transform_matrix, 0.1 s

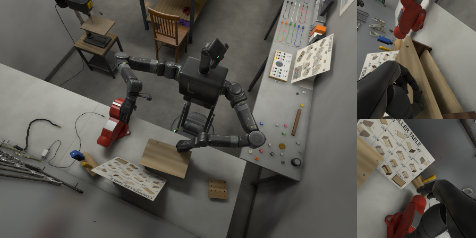R 402 -329 332, 0 -17 -99, 100 0 0, 96, tips 15 -12 123, 21 105 124, 4 106 125, -13 107 121, -28 104 102. L 447 41 140, 41 -3 -91, -11 99 -7, 0, tips 18 -37 106, 19 -53 108, 6 -45 63, -10 -43 56, -22 -42 51. Base. Camera 733 153 1380, -37 -17 -91, -40 92 -1
right matrix: 0.000 1.000 0.000 0.402 0.985 0.001 -0.172 -0.329 -0.172 0.000 -0.985 0.332; gripper: 0.096; thumb: 0.015 -0.012 0.123; index: 0.021 0.105 0.124; middle: 0.004 0.106 0.125; ring: -0.013 0.107 0.121; little: -0.028 0.104 0.102
left matrix: -0.907 -0.106 0.407 0.447 -0.128 0.992 -0.025 0.041 -0.401 -0.075 -0.913 0.140; gripper: 0.000; thumb: 0.018 -0.037 0.106; index: 0.019 -0.053 0.108; middle: 0.006 -0.045 0.063; ring: -0.010 -0.043 0.056; little: -0.022 -0.042 0.051
base: 0.000 0.000 0.000

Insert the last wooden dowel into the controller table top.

right matrix: -0.001 1.000 0.000 0.402 0.985 0.001 -0.172 -0.329 -0.172 0.000 -0.985 0.332; thumb: 0.016 -0.012 0.123; index: 0.021 0.106 0.124; ring: -0.013 0.107 0.122; little: -0.028 0.105 0.102
left matrix: -0.906 -0.105 0.409 0.448 -0.126 0.992 -0.023 0.040 -0.404 -0.073 -0.912 0.135; thumb: 0.018 -0.041 0.104; index: 0.020 -0.048 0.106; ring: -0.011 -0.042 0.056; little: -0.021 -0.041 0.052
